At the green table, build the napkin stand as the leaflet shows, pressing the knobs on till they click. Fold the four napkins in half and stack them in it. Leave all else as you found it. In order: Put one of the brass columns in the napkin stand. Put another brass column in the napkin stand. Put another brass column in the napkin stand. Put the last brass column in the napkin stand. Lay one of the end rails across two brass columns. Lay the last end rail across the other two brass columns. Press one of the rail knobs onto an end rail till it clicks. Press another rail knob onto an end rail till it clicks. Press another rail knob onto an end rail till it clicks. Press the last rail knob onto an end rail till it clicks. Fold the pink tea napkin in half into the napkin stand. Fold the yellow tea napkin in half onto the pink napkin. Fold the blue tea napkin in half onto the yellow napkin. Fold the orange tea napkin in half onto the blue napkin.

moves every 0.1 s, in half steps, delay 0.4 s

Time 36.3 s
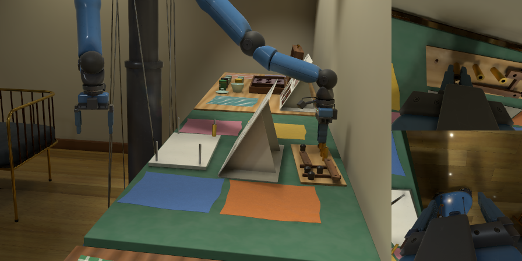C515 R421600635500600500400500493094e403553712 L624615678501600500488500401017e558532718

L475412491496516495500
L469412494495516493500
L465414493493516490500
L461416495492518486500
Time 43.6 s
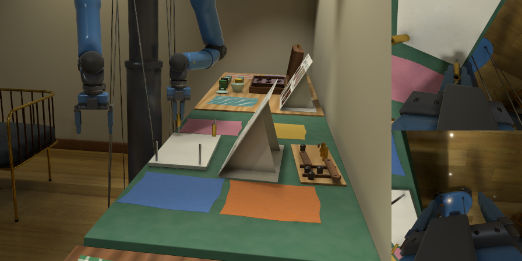C515 R421600635500600500400500493094e403553712 L488610726500600500400500491017e527545795

L500510500
L500510500
L500508500
L500510500
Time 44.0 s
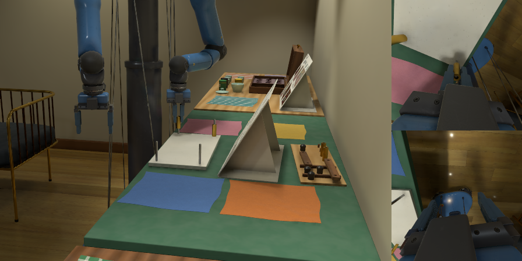C515 R421600635500600500400500493094e403553712 L488613726500600500400500491017e528545795

L500510500
L500510500
L500510500
L500510500
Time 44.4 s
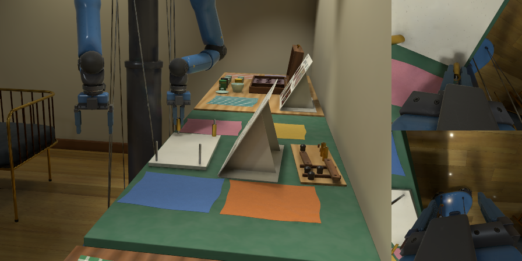C515 R421600635500600500400500493094e403553712 L488615726500600500400500491017e527545795

L500510500
L500510500
L500508500
L500500500
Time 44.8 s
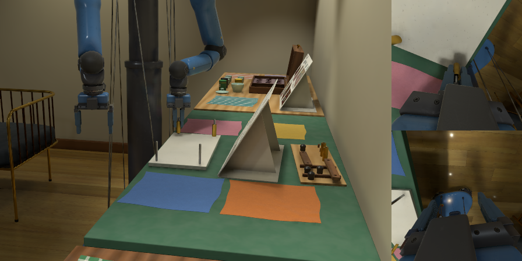C515 R421600635500600500400500493094e403553712 L488618726500600500400500491017e527545795

hold
hold
hold
hold
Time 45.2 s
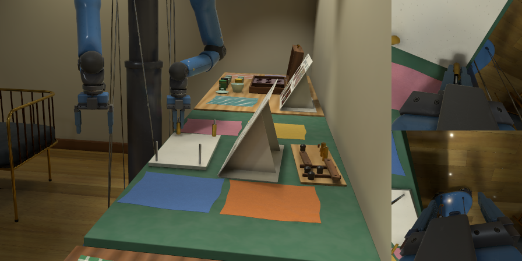C515 R421600635500600500400500493094e403553712 L488618726500600500400500491017e527545795

hold
L500500500500500500523
hold
hold
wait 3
